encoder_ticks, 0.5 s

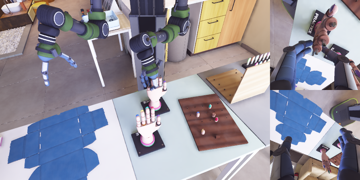R joints 3 14 115 -11 -91 -167, 565 -269 353, -1 0 -100, -94 35 0, 126, tips 0 -75 146, 12 74 147, -12 74 147. L joints -26 -3 110 -33 -97 -110, 430 101 195, -7 -9 -99, 62 78 -12, 20, tips 0 21 145, 12 -14 147, -12 -17 147. Torso joints 800. Base. Camera 1031 237 792, -67 -24 -71, -24 97 -10
2084,2211,3359,1921,1013,148,126,0,-75,146,12,74,147,-12,74,147,1757,2011,3295,1678,948,802,20,0,21,145,12,-14,147,-12,-17,147,800,0,0,2048

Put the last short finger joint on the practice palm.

2083,2211,3359,1921,1013,148,126,0,-75,146,12,74,147,-12,74,147,1824,2052,3394,1665,837,713,35,0,26,145,12,-25,147,-12,-25,147,800,0,0,2048
